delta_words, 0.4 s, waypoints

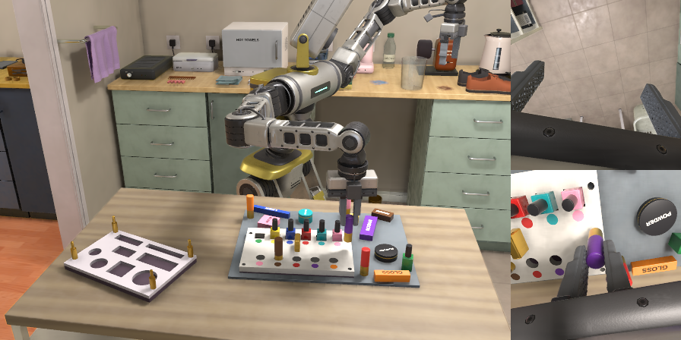R 209 628 1079, 0 100 0, 100 0 -1, 18. L 659 412 1799, 0 100 0, 61 0 79, 110. Base. Camera 738, -1 42 91, 100 2 0

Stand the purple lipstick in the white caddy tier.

R left 73 down 9 near 37 tipaway 0 close 4 L right 0
